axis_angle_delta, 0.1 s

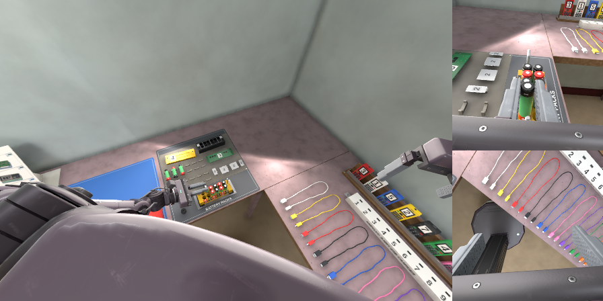R 417 -324 1256, 0 0 -100, 0 -100 0, 110. L 366 222 906, 67 -70 -26, -72 -69 0, 17. Base. Head 20 54. Camera 122 25 1609, 54 20 -81, 34 -94 0

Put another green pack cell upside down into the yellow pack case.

right position: 0.0 0.0 0.0
left position: -0.1 -0.1 -1.7; rotation: 0.60 0.80 0.02 0.3; gripper: 1.0
base: 0.0 0.0 0.0
